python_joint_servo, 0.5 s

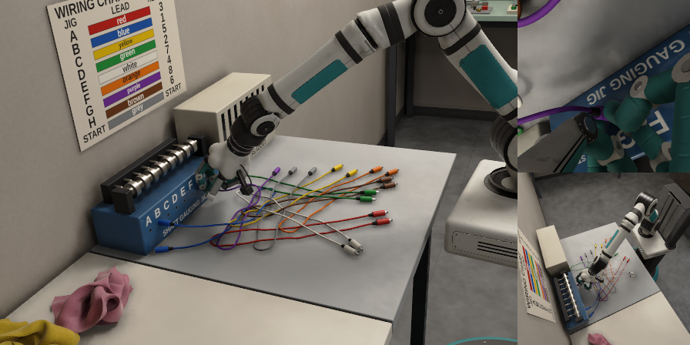R joints -29 29 96 -36 24 52, 701 282 50, 60 5 -80, 79 8 60, 17, tips 0 28 100, 26 -8 108, 9 0 138, -12 3 140, -26 -9 108. Torso joints 544. Camera -70 1227 666, 50 -75 -43, -85 -52 -8
arm.servo_j([-0.500, 0.502, 1.679, -0.624, 0.427, 0.904])
arm.gripper.move(0.017)
arm.move_thumb(0.000, 0.028, 0.100)
arm.move_index(0.026, -0.008, 0.108)
arm.move_middle(0.009, 0.000, 0.138)
arm.move_ring(-0.012, 0.003, 0.140)
arm.move_little(-0.026, -0.009, 0.108)
torso.move(0.544)

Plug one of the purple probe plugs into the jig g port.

arm.servo_j([-0.469, 0.489, 1.716, -0.559, 0.298, 0.893])
arm.gripper.move(0.003)
arm.move_middle(-0.007, 0.002, 0.131)
arm.move_ring(0.007, 0.002, 0.133)
arm.move_little(-0.026, -0.009, 0.109)
